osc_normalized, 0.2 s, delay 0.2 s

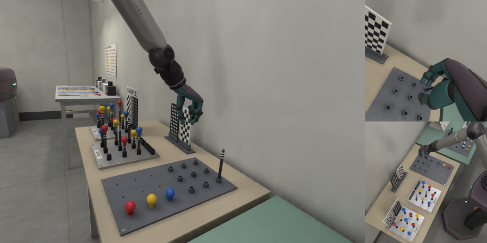R 650 20 1032, -1 0 -100, 100 5 -1, 19, tips 15 30 125, 24 64 125, 6 63 125, -9 40 66, -21 39 59. Base. Camera 369 -553 1208, 40 87 -27, 91 -40 8

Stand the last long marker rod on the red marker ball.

[0.182, -0.209, -0.071, -0.012, 0.007, -0.107, 0.61, 0.000, 0.000, 0.000, 0.000, 0.000, 0.000, 0.000, 0.000, 0.000, 0.000, 0.000, 0.000, 0.000, 0.000, 0.000, 0.000, 0.000, 0.000]
